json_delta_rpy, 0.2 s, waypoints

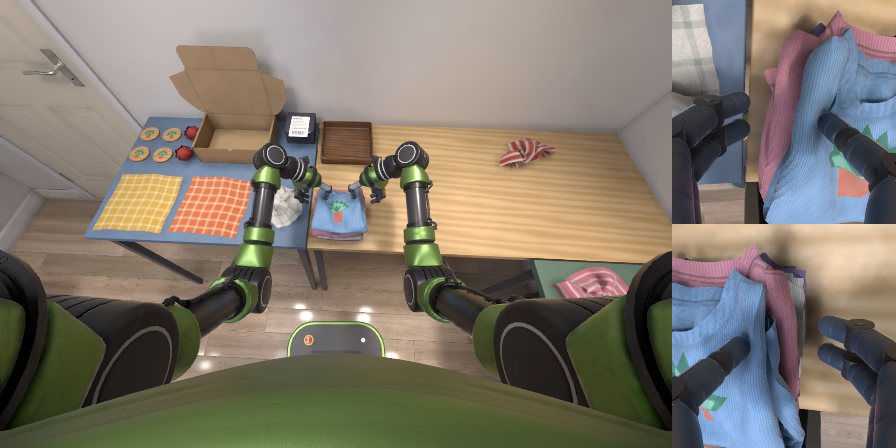R 579 -96 88, 4 18 -98, -1 -98 -18, 51, tips 0 -34 145, 12 33 147, -12 33 146. L 576 70 88, 5 -18 -98, -2 -98 18, 50, tips 0 34 146, 12 -33 146, -12 -33 147. Base. Head 0 63. Camera 98 0 829, 45 0 -89, 0 -100 0

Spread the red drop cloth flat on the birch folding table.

{"right": {"position": {"x": 0.0, "y": -2.1, "z": -0.8}, "rotation": {"roll": -0.5, "pitch": 0.1, "yaw": 0.0}, "thumb": {"thumb_x": 0.0, "thumb_y": -0.5, "thumb_z": -0.3}, "index": {"index_x": 0.0, "index_y": 0.1, "index_z": -0.1}, "middle": {"middle_x": 0.0, "middle_y": -0.1, "middle_z": 0.1}}, "left": {"position": {"x": 0.0, "y": 2.0, "z": 0.2}, "rotation": {"roll": 0.2, "pitch": 0.0, "yaw": 0.0}, "index": {"index_x": 0.0, "index_y": -0.7, "index_z": -0.3}, "middle": {"middle_x": 0.0, "middle_y": -0.3, "middle_z": 0.0}}}
